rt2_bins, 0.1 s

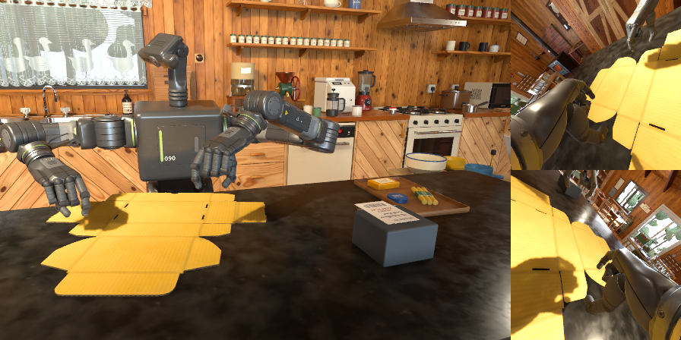R 465 -276 49, 20 17 -97, 76 60 26, 41, tips 15 8 118, 15 85 119, 6 43 75, -10 40 66, -21 39 59. L 549 17 116, 9 -20 -98, -49 84 -22, 41, tips 15 -8 118, 15 -86 119, 6 -43 75, -10 -40 66, -21 -39 59. Base. Camera 1272 -116 353, -92 29 -27, 30 95 1

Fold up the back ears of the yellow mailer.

0 128 128 128 128 128 128 145 128 128 128 128 128 128 128 128 128 128 128 128 128 128 128 130 132 121 126 126 118 145 128 128 128 128 128 128 128 128 128 128 128 128 128 128 128 128 128 128
